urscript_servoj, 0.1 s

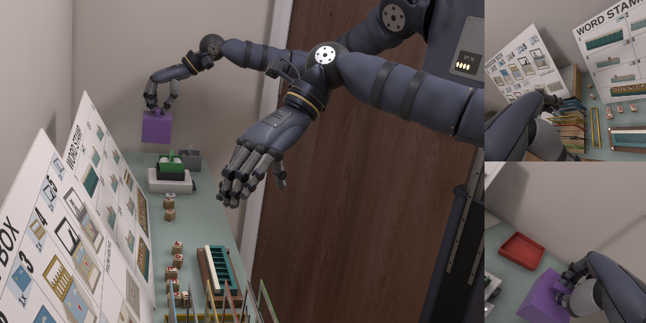R joints -21 51 40 80 56 -50 -5, 393 -720 164, 13 -7 -99, 87 -46 15, 9, tips 16 36 124, 22 60 126, 4 59 126, -13 53 122, -28 55 109. L joints 71 6 -77 80 34 -84 71, 608 -61 237, 0 0 -100, -100 0 0, 96, tips 15 12 123, 21 -106 124, 4 -106 125, -13 -107 122, -28 -104 102. Torso joints 811. Base. Camera 1130 504 564, -62 -71 -35, -78 62 12
servoj([-0.3615, 0.8987, 0.7015, 1.3981, 0.9777, -0.8738, -0.0938]) # right
rq_move(232) # right
set_thumb([0.016, 0.036, 0.124]) # right
set_index([0.022, 0.060, 0.126]) # right
set_middle([0.004, 0.059, 0.126]) # right
set_ring([-0.013, 0.053, 0.122]) # right
set_little([-0.028, 0.055, 0.109]) # right
servoj([1.2316, 0.1022, -1.3510, 1.3921, 0.5967, -1.4608, 1.2319]) # left
rq_move(0) # left
set_thumb([0.015, 0.012, 0.123]) # left
set_index([0.021, -0.106, 0.124]) # left
set_middle([0.004, -0.106, 0.125]) # left
set_ring([-0.013, -0.107, 0.122]) # left
set_little([-0.028, -0.104, 0.102]) # left
set_torso([0.811])
set_base([0.000, 0.000, 0.0000])

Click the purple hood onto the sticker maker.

servoj([-0.3910, 0.8921, 0.7295, 1.5522, 0.9044, -0.9602, 0.0395]) # right
rq_move(255) # right
set_thumb([0.017, 0.056, 0.116]) # right
set_index([0.021, 0.048, 0.121]) # right
set_middle([0.004, 0.052, 0.123]) # right
servoj([1.2313, 0.1039, -1.3508, 1.3941, 0.5966, -1.4607, 1.2321]) # left
set_base([0.000, 0.000, -0.0002])
